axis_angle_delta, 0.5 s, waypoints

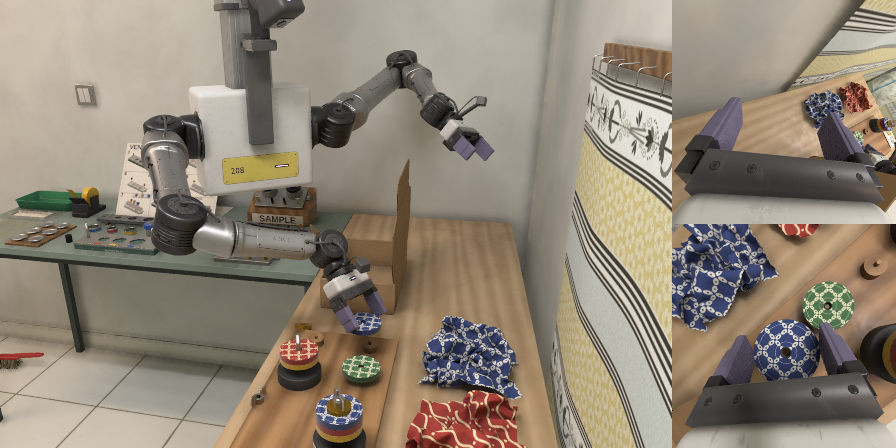R 545 99 102, 61 25 -75, 38 -92 0, 79. L 318 531 382, 79 26 -55, 43 -88 20, 94. Base. Camera 1503 -349 706, -87 35 -34, 37 93 -1

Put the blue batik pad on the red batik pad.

right position: 2.4 -10.5 6.3; rotation: -0.43 0.82 -0.37 0.1; gripper: 7.1
left position: 0.0 0.0 0.0
base: 0.0 0.0 0.0
